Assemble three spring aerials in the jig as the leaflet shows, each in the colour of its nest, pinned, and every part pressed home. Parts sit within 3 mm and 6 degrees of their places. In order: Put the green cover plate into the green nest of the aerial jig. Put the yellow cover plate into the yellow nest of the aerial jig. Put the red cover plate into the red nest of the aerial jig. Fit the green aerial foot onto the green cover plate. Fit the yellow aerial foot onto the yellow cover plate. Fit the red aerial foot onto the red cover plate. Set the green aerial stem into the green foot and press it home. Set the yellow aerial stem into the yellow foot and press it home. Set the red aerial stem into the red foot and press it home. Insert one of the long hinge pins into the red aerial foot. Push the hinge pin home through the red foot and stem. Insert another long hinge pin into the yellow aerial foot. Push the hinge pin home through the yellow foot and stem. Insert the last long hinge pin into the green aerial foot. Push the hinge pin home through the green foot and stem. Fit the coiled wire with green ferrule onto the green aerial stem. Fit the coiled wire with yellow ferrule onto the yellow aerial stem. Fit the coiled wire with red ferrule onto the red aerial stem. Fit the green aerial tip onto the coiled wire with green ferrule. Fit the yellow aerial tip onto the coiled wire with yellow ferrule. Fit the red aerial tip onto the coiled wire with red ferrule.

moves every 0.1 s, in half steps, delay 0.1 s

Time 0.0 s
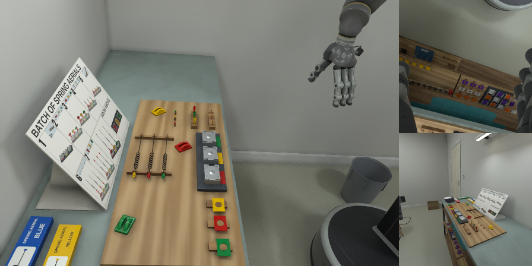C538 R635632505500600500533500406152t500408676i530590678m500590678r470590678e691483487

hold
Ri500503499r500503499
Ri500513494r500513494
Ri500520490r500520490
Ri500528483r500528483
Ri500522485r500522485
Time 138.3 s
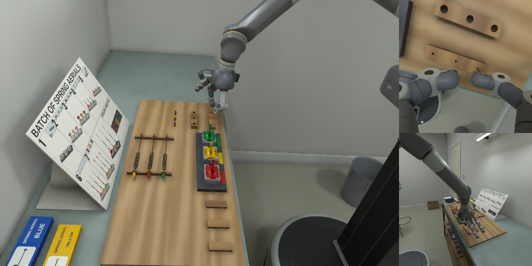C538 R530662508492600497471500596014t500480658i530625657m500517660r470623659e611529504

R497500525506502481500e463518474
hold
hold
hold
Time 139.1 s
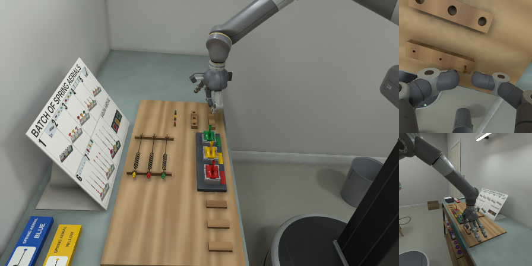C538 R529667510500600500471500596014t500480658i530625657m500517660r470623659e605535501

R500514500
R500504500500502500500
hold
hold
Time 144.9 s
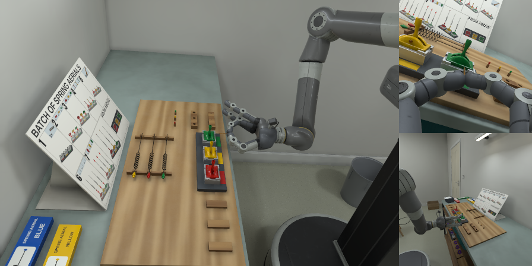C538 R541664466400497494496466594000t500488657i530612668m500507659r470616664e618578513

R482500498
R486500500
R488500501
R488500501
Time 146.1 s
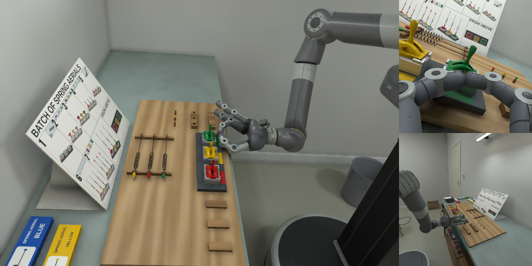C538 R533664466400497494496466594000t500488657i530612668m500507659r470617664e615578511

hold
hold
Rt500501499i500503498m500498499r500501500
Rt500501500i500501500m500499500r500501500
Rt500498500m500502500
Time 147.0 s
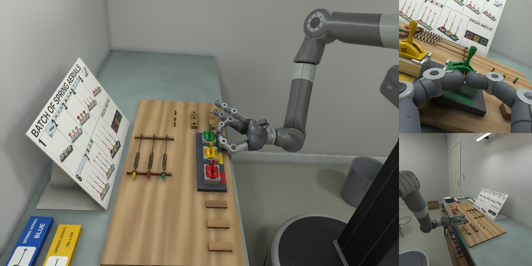C538 R533664466400497494496466594005t500484657i530614666m500512660r470617664e615578511

Ri500507494m500503500r500505496
Rt500499500i500506495r500505496
Rr500505496
R502498502500494496500t500499501i500504496e487480495
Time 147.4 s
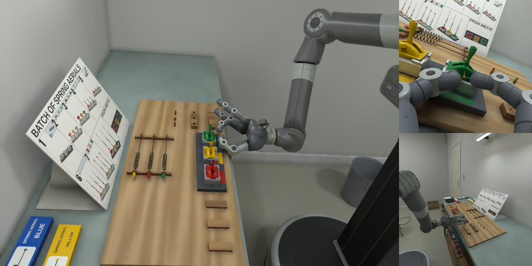C538 R533664466400497494496466594011t500482657i530621660m500516660r470621660e615578511

R509496507499482490500
R509492513500474484500i500503497r500503497
R504490520500472482500i500503497
R492492517500478486500r500503497
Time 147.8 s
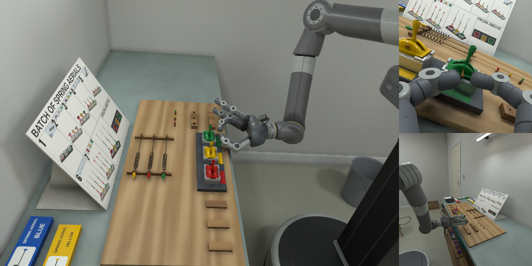C538 R535663467402505480480467592012t500481658i530621660m500517660r470622659e610564509

R479496508499490492500
R474500501r500504496
R474500499i500503497
R480500500
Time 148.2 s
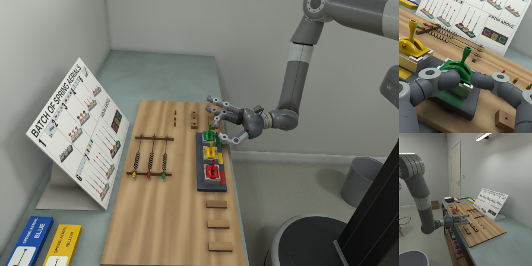C538 R530663469404510473472469591012t500481658i530621661m500517660r470622659e607560507

hold
Ri500503497
hold
Ri500503497
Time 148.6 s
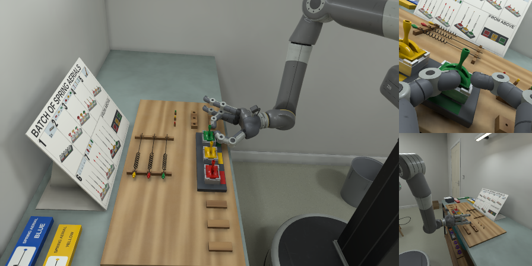C538 R529663469404510473471469591012t500481657i530619662m500517660r470622659e607560507

R504494502t500499501i500503497
R517486504i500503497
R527480507i500503497
R533476508i500504496
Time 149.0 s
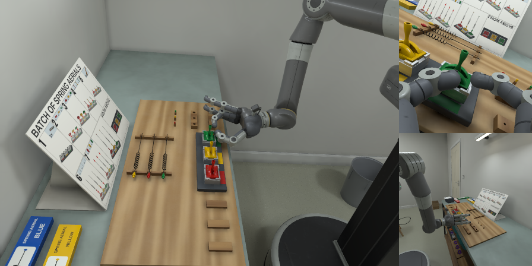C538 R531661470404510474472469591012t500481658i530616664m500517660r470622659e609557508

R527482507
R512492503i500506495
R502498500
hold
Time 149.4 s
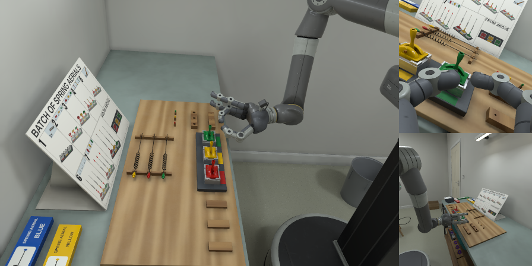C538 R535658471404510474472469591012t500481658i530616664m500517660r470622659e611555510

Ri500505496
Rt500497503i500503498m500503503r500502498
Rt500482514i500495503m500518514r500494504
Rt500459521i500484511m500545521r500487510
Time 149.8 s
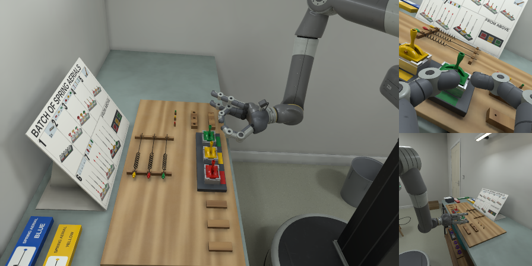C538 R535658471404510474472469591015t500479660i530620661m500518662r470621660e611555510

Rt500441517i500477514m500560516r500479514
Rt500446506i500477512m500554504r500477512
Rt500461497
Rt500479495m500515497
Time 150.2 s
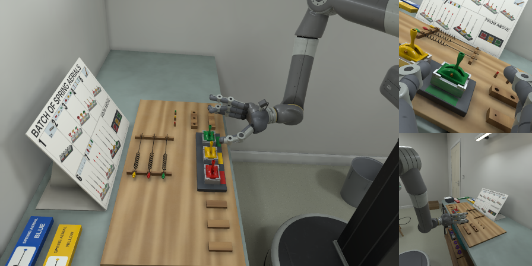C538 R535658471404510474472469591137t500421680i530595676m500581680r470595678e611555510

hold
hold
R500482500t500507500i500491501m500491500r500492500e493480493
R500462500t500511500i500487501m500488500r500488500e495460492
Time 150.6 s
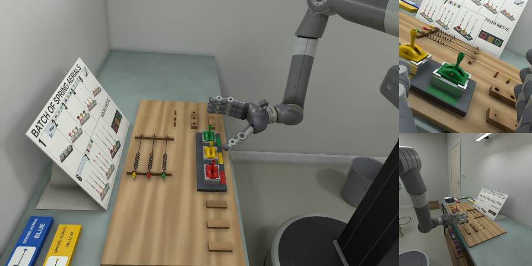C538 R535657471404510474472469591152t500408676i530590678m500591678r470590678e610553509

R500444498t500511499i500488499m500490499e506446497
R500436500t500509499i500490499m500490499r500490499
R500440500t500507499i500490499m500489499r500490499
R500452500t500507500i500488500m500488500r500489500
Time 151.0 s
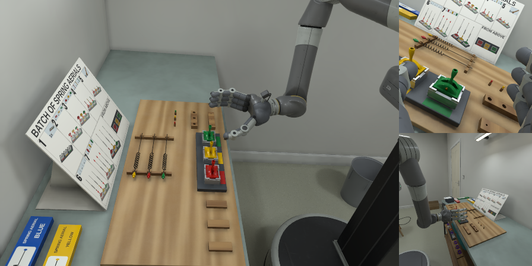C538 R535645471404510474472469591130t500421676i530574678m500575678r470575678e612540509

R500474500t500507500i500488500m500488500r500489500
Rt500507500i500487500m500487500r500488500
R500500500t500508500i500488500m500488500r500489500
Rt500508500i500488500m500488500r500488500
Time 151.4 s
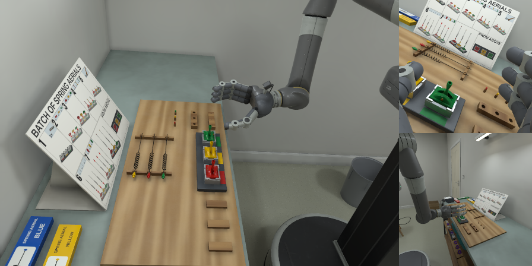C538 R535640471404510474472469591107t500429676i530559678m500560678r470561678e613537508

Rt500509499i500488500m500488500r500488500
Rt500510500i500488500m500488500r500488500 B505500500
Rt500511500i500488500m500488500r500488500 B517500500
Rt500511500i500488500m500488500r500488500 B532500500
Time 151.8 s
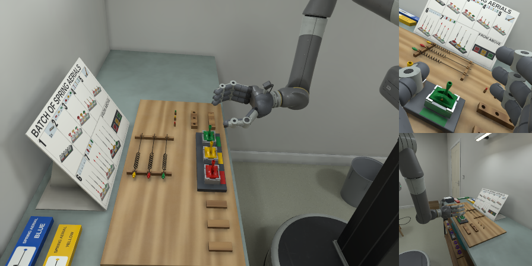C538 R534640471404510474472469591083t500439676i530545678m500546678r470547678e610537508

Rt500511500i500488500m500488500r500488500 B542500501
Rt500511500i500488500m500488500r500488500 B543500501
Rt500512500i500488500m500488500r500488500 B535500501
Rt500512500i500488500m500488500r500488500 B520500501
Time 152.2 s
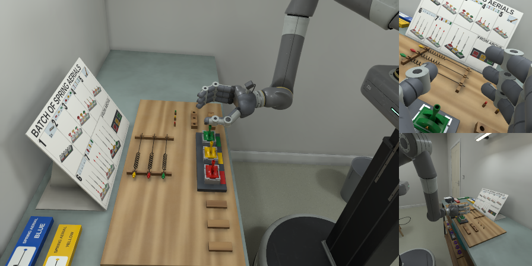C538 R516641469404510473472469591057t500451676i530531678m500531678r470533678e592537507

Rt500512500i500495500m500495500r500494500
Rt500512500i500495500m500495500r500494500
Rt500513500m500497500r500496500
Rt500513500r500496500
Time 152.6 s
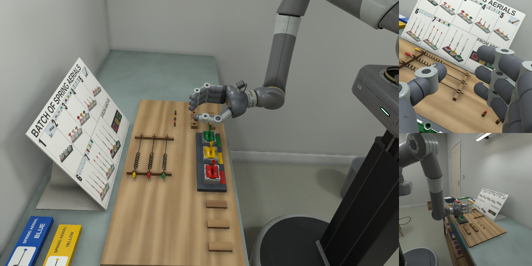C538 R514640469404510473472469591035t500464676i530523678m500523678r470524678e591537506

Rt500502500r500498500
Rt500506498i500496499m500496499r500495499
Rt500505500i500499500m500499500r500499500
Rt500509498i500497499m500497499r500497499
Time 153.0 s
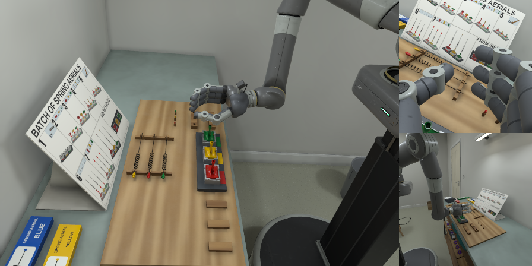C538 R514640469404510473472469591024t500473676i530520678m500520678r470519678e591537506

Rt500514496i500494498m500494498r500494498
Rt500502500i500499500m500499500r500500499
R516498502500502498500t500498501i500503501m500503501r500503501
R539498506497508494500
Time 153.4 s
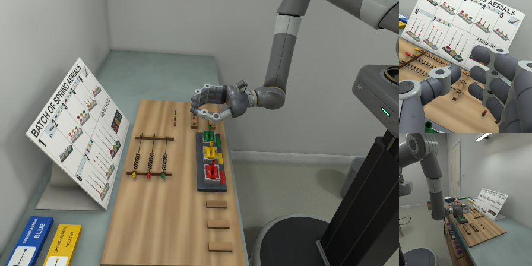C538 R514640469404510473472469591011t500482674i530517677m500517677r470517677e591537507

R532500499493520487500
R502506480490534477500t500498501
R479512468487542469500e488484485
R474514467486542467500
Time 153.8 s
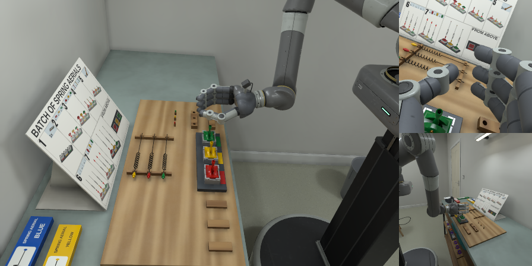C538 R517641467403522491486477596019t500478676i530520678m500520678r470520678e592533506

R479512470487540469500
R479512470487540471500
R477512470489540471500
R475510471489540471500
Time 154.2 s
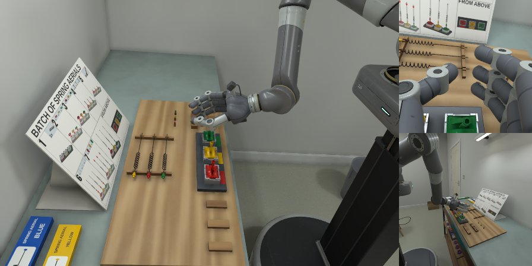C538 R513645461411544516512487598020t500477676i530520678m500520678r470520678e586530499

R473510473487540471500
R473512471487542469500
R471514469485544469500
R466514467479548470500
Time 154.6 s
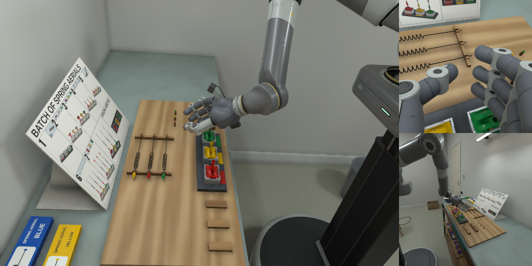C538 R508648455432564536539491592020t500477676i530520678m500520678r470520678e576526486

R464514468473552471500e469500455
R466516467465552476500e477514472
R466518467462552480500e483524488
R467516469462552484500e483532494
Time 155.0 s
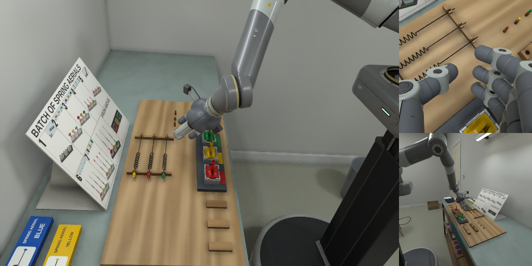C538 R501652448461583540570499572020t500477676i530520678m500520678r470520678e571528479

R467518469460554484500e486540499
R467518471460554484500e488546503
R469518473460552486500e488550505
R471518473460550486500e491552507
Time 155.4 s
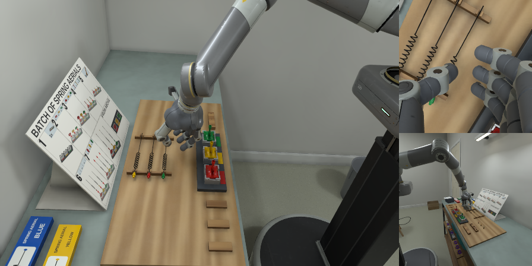C538 R494656441486596524593505537020t500477676i530520678m500520678r470520678e567538479

R473518477464546488500e493552507
R478516482473538489500
R485510488481526492500
R493504493
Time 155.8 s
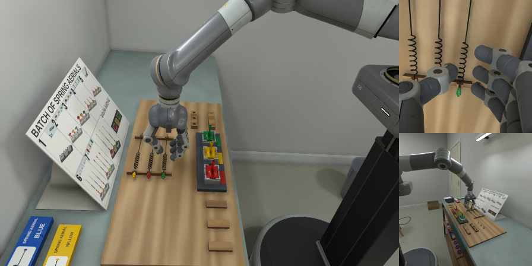C538 R489660436500600503600500505020t500477676i530520678m500520678r470520678e566548479

R500500498496502500500
hold
R500500500
R500506500
